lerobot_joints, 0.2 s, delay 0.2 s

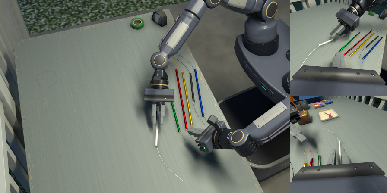R joints -11 61 0 63 50 33 87, 700 64 45, 41 73 -54, 87 -49 -1, 16. L joints 15 42 3 77 41 55 73, 620 170 69, 31 -76 -57, -93 -38 0, 0. Torso joints 394. Camera 1057 714 1196, -25 -54 -80, -90 44 -2
{"right_j1.pos": -10.6, "right_j2.pos": 61.5, "right_j3.pos": 0.1, "right_j4.pos": 62.6, "right_j5.pos": 50.1, "right_j6.pos": 33.2, "right_j7.pos": 87.5, "right_grip.pos": 14, "left_j1.pos": 14.5, "left_j2.pos": 42.5, "left_j3.pos": 3.0, "left_j4.pos": 76.8, "left_j5.pos": 41.2, "left_j6.pos": 55.3, "left_j7.pos": 73.4, "left_grip.pos": 0, "t1.pos": 394.0}

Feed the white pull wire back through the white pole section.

{"right_j1.pos": -9.8, "right_j2.pos": 63.1, "right_j3.pos": 1.1, "right_j4.pos": 62.1, "right_j5.pos": 51.1, "right_j6.pos": 31.4, "right_j7.pos": 85.9, "right_grip.pos": 14, "left_j1.pos": 14.7, "left_j2.pos": 42.5, "left_j3.pos": 3.0, "left_j4.pos": 76.7, "left_j5.pos": 41.3, "left_j6.pos": 55.4, "left_j7.pos": 73.3, "left_grip.pos": 3, "t1.pos": 394.1}
